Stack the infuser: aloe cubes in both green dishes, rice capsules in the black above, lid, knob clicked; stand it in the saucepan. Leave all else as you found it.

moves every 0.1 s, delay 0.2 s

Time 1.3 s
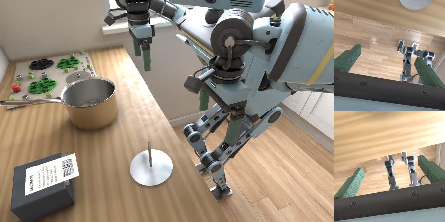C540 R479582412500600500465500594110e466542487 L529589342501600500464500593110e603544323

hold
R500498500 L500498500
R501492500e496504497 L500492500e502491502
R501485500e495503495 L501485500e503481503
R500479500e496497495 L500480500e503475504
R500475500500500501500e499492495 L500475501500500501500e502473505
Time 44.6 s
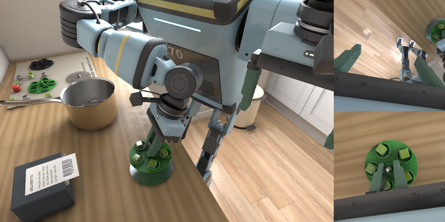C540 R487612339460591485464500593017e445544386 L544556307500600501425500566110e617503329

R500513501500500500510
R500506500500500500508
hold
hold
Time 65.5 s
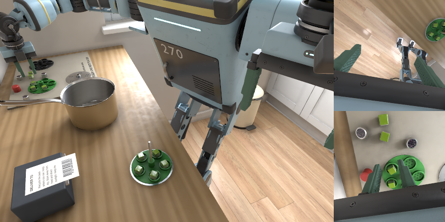C540 R348614451495600504582501557034e403550504 L544556307500600501425500566110e617502329

R491501512499517499500
R492501512499517499500e500497501
R492501511498516499500e500496501
R492500510498515499500
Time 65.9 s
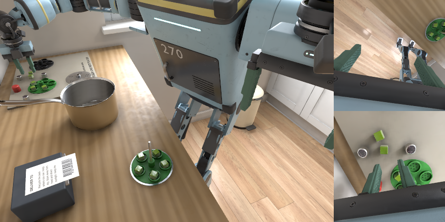C540 R344615456498600503594501534034e403551504 L544556307500600501425500566110e617502329

R494500509499512499500
R497500505499507500500
hold
R500500500
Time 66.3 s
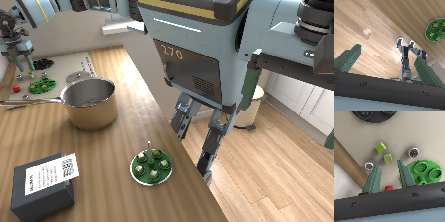C540 R341615461500600500599500512034e403550505 L544556307500600501425500566110e617503329

hold
R500501500501499500497
R500504500501499500496
R499508500
R499514500500499500497
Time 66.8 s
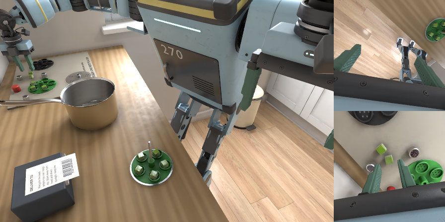C540 R341615461500600500599500511031e403550505 L544556307500600501425500566110e617503329

R499518500
R499515501500499500497
R500510501
R500505500499499500497
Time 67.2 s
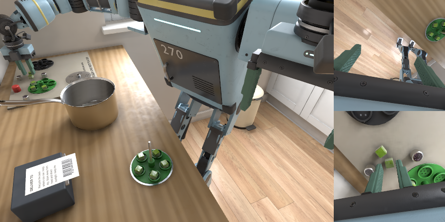C540 R340621461500600500599500512027e402551504 L544556307500600501425500566110e617503329

hold
R500499500500500500497
hold
R500500500500500500497
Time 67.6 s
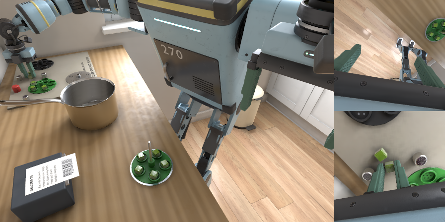C540 R340623461500600500599500513021e402551503 L544556307500600501425500566110e617503329

hold
hold
R500494500
R502486499
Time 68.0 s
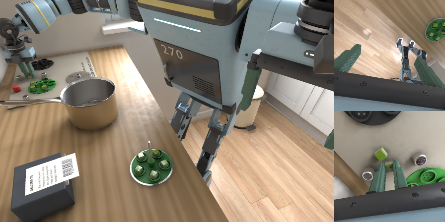C540 R340623461500600500599500513016e402551503 L544556307500600501425500566110e617503329

R512480494500496500500
R525478488500492500500
R538486483500490500500
R545496480500489500500
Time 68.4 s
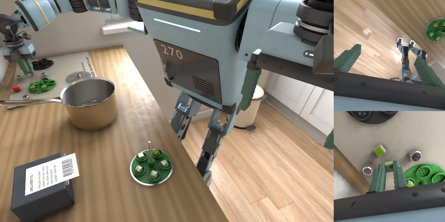C540 R342618460500600500599500515016e403550505 L544556307500600501425500566110e617503329

R546501479500489500500
R542502480500491499500
R531502486500493499500
R518501492500496499500
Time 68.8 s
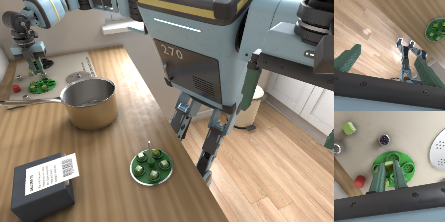C540 R361614452499600500595501531016e408550512 L544556307500600501425500566110e617503329

R508500496
hold
hold
hold
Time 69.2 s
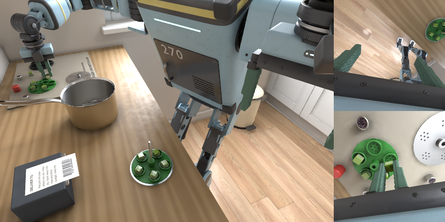C540 R370615447500600500593500538016e408550513 L544556307500600501425500566110e617503329

R500504500
R500508500
R500513501
R500516501
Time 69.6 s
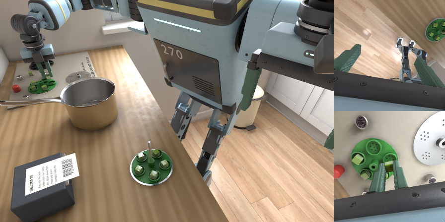C540 R370616447500600500593500538016e408550513 L544556307500600501425500566110e617503329

R500513500
R500509500500500501509
R501504500
hold
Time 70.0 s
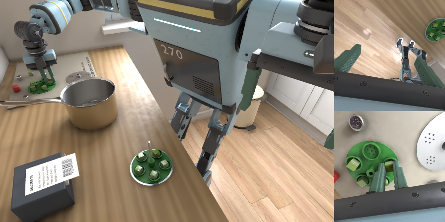C540 R370621448500600500593500537016e408551512 L544556307500600501425500566110e617503329

R500500500
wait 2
R500494500
R498488501500499500500
R490482505500498500500
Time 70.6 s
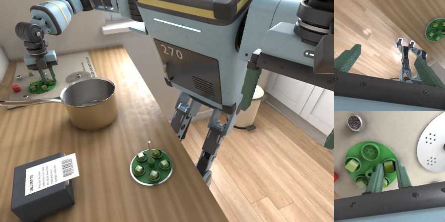C540 R370622448500600500593500537025e408551512 L544556307500600501425500566110e617503329

R481480511500497499500
R470487519500496499500
R461497524500495500509
R457501526500495500500
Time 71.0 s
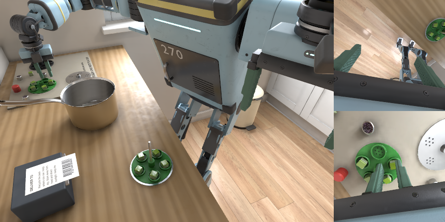C540 R366615450500600500592500540025e408550513 L544556306500600501425500566110e617503329

R458501525500495500500
R462501523500495500500
R467501520500496501500e491498488
R476501514500497501500
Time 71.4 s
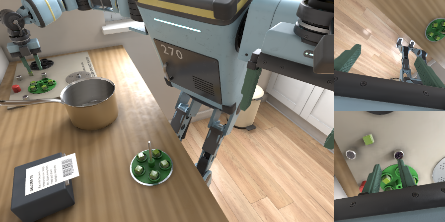C540 R348615461501600500588499547034e406550510 L544556307500600501425500566110e617503329

R485500508
R494501505
R498500501
hold
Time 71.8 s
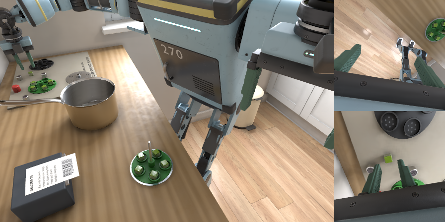C540 R337615468501600499586500551034e403550505 L544556307500600501425500566110e617503329

hold
R500503500500500500497
R500508500500500500496
R500514500
R500518499501499500497
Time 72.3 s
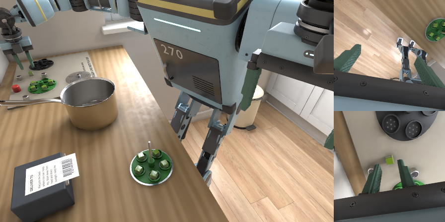C540 R337615468500600500586500551031e403550505 L544556307500600501425500566110e617503329

R500515499
R500510500500500500497
hold
R500501500500500500497
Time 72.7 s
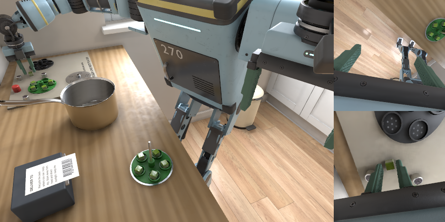C540 R337622468500600501586499552027e403551504 L544556307500600501425500566110e617503329

R500500500
R500500500500500500497
hold
R500500500500500500497
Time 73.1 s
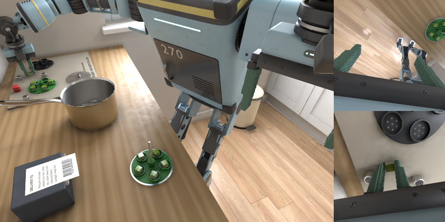C540 R337623468500600500586500552021e402551503 L544556307500600501425500566110e617503329

hold
hold
R500495500
R502488500
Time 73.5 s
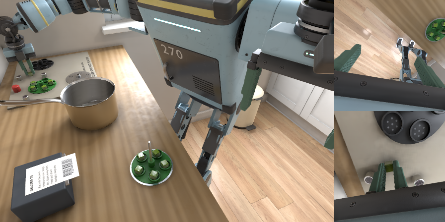C540 R337623468500600500586500551016e402551503 L544556307500600501425500566110e617503329

R508481495
R517477489
R529485482
R538496477
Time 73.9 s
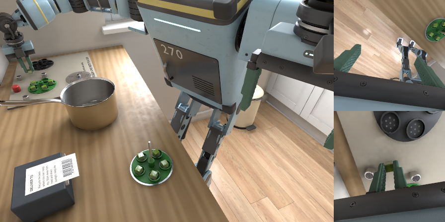C540 R337620468500600500586500551016e403551505 L544556307500600501425500566110e617503329

R539501476
R534501479
R524501486
R514501491
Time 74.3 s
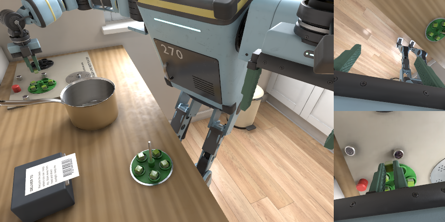C540 R353615458500600500586500552016e407550511 L544556307500600501425500566110e617503329

R506501496
R502500499
hold
hold
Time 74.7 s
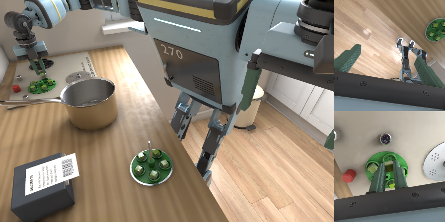C540 R360615453500600500586500551016e408550512 L544556307500600501425500566110e617503329

R500503500
R500507499
R500513499
R499516500
R500514500
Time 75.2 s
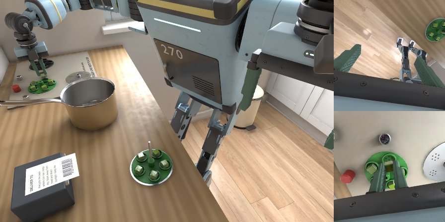C540 R360616453500600500586500551016e408550512 L544556307500600501425500566110e617503329

R500509500500500501509
R500504500
hold
hold
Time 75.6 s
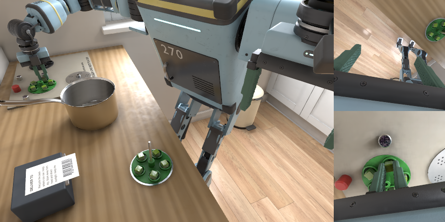C540 R360622453500600500586500552018e407551511 L544556307500600501425500566110e617503329

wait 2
R500494500
R500488500500499500500
R500486498500492499500
R501487495500485499509
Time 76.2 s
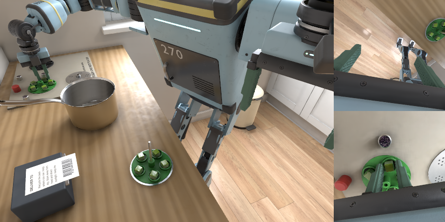C540 R360621453500600500586500551025e407551512 L544556307500600501425500566110e617503329

R501490491500482500500
R501493488500481500500
R501496486500481500500
R501498486500482500500
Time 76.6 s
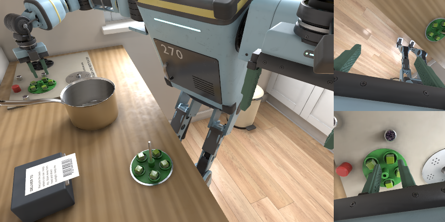C540 R360616451500600500575500567034e407550511 L544556307500600501425500566110e617503329

R502500487500483500500
R501501489500486500500
R501501494500492500500
R500500498
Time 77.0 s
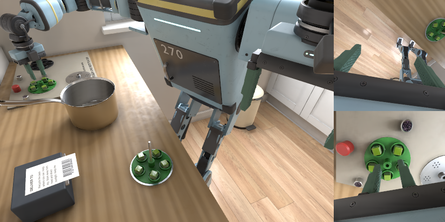C540 R361615445500600500553500585034e405550507 L544556306500600501425500566110e617503329

R500500500
hold
R500501500499500500491
R500503500
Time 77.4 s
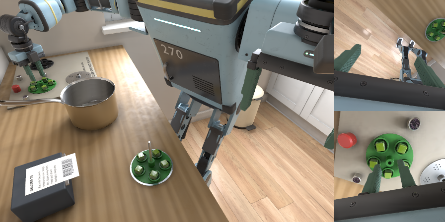C540 R361615443500600500547500588034e404551506 L544556307500600501425500566110e617503329

R500507501e499497500
R500513501
R500515499500500500500
R500515500
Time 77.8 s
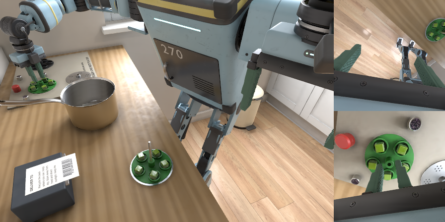C540 R361617443500600499547501588025e404550506 L544555307500600501425500566110e617503329

R500509500
R500504500
hold
R500500500
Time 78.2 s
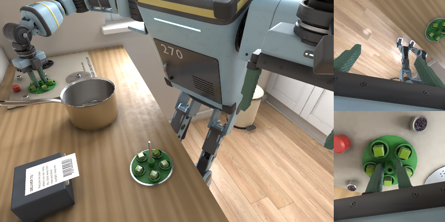C540 R361622443500600500547500588025e404551506 L544556307500600501425500566110e617503329

R500500500500500500489
hold
hold
hold
hold
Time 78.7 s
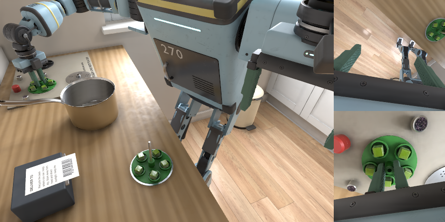C540 R361622443500600500547500588018e404551505 L544556307500600501425500566110e617503329

hold
R500495500
R501488499
R503478497500498500500
R508470494500496500500
R519468484500494500500
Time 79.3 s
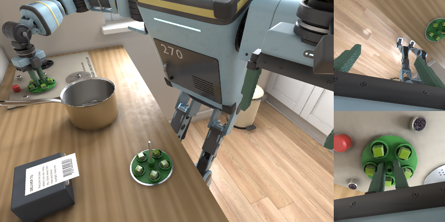C540 R361620443500600500547500588018e404550506 L544556307500600501425500566110e617503329

R530470475500491499500
R533469471500490500500
R533467471500490500500
R534468470500490499500
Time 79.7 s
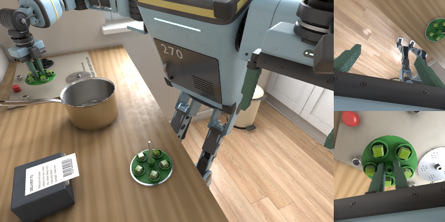C540 R369607437500600499538501592018e404549506 L544556307500600501425500566110e617503329

R536473470500490499500e490490479
R538480468500489500500
R540485466500489500500
R541489465500490499500
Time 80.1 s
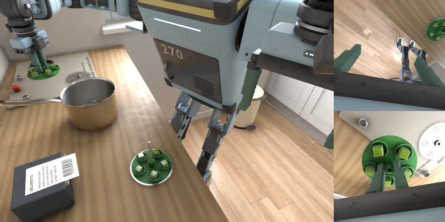C540 R384593423500600500523500597018e400546499 L544556307500600501425500566110e617503329

R541493465500490499500
R541496465500490500500e491492461
R542498464500490500500e493491457
R542500464500490500500e496491453
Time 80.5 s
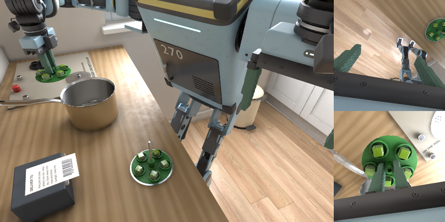C540 R402588408500600500507500600018e395543484 L544556307500600501425500566110e617503329

R542500464499490499500
R542504465500490499500
R541505465500490500500
R541503465499490500500
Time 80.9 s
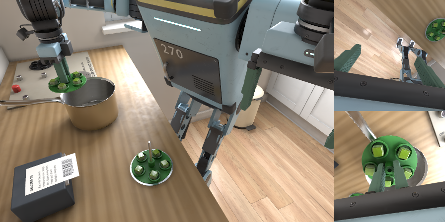C540 R421588392500600500492500600018e393539464 L544556307500600501425500566110e617502329

R542501464499489500500e512496449
R541498465500489500500e516493450
R541495465500490500500e520493451
R541491465499490499500e524493453
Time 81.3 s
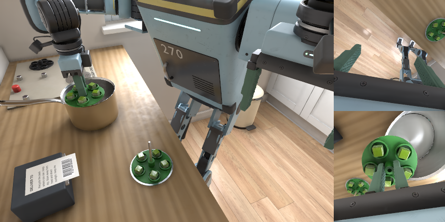C540 R439589377500600500476500597018e397538440 L544556307500600501425500566110e617503329

R541491465499490499500e527494455
R541495465499490500500e530495457
R539503467500490500500
R530513474500491500500
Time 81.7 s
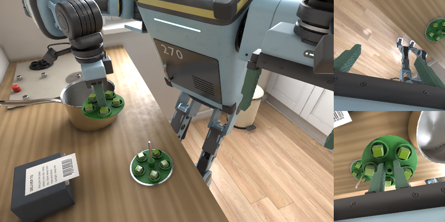C540 R457586361500600500461500592018e407535419 L544556307500600501425500566110e617503329

R521521483499493500500
R511518491499495500500
R504513496
R501506499500499500500
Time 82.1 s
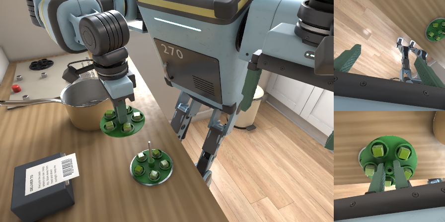C540 R471591349500600500449500586018e418537405 L544556306500600501425500566110e617502329

R501502500
hold
R500500500
hold
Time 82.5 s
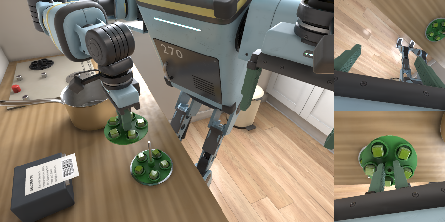C540 R472595348500600500447500585018e419539404 L544556307500600501425500566110e617502329

hold
R499500500
hold
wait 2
R503500498
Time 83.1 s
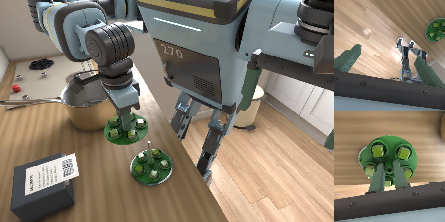C540 R472595348500600500447500585018e419539404 L544556307500600501425500566110e617502329

R508500495
R517501491
R524501487
R526501485
R525501485
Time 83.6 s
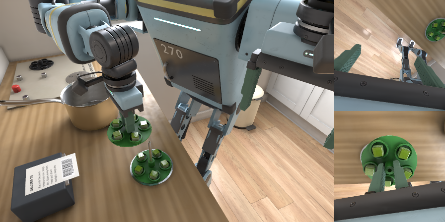C540 R476595346500600500447500585018e422540401 L544556307500600501425500566110e617502329

R519501489
R512501494
R505503497
R501505499
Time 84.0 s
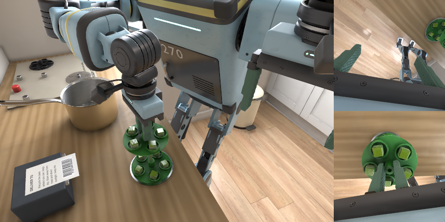C540 R486596340500600500447500585018e432540394 L544556306500600501425500566110e617502329

R500507500
R500508500
R500513500
R500518500
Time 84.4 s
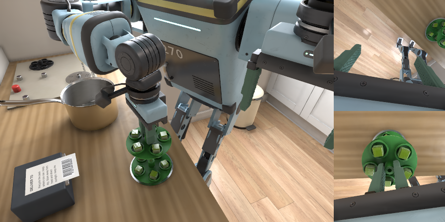C540 R488598339500600500447500585018e433541393 L544556307500600501425500566110e617502329

R500524500
R500528500
R500528501
R500523500
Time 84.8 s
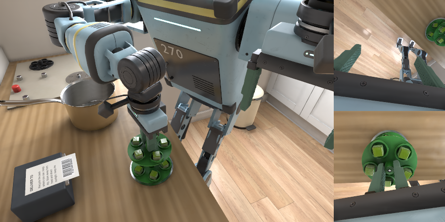C540 R488604339500600500447500585018e433546393 L544556307500600501425500566110e617502329

R499516500
R500510500500500500510
R500504500500500500507
R500501500
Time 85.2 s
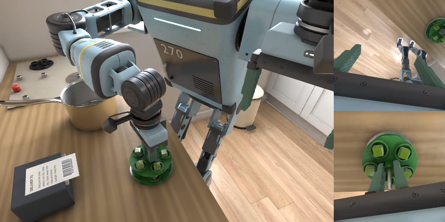C540 R488615339500600500447500585018e433551392 L544556307500600501425500566110e617502329

hold
hold
hold
R500493500
R500484500
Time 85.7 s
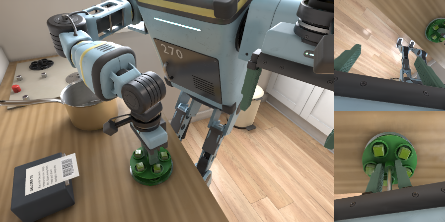C540 R487617339500600500447500585025e433552392 L544556307500600501425500566110e617502329

R500471500
R499460502
R492459509500500499500
R483466519501500498513
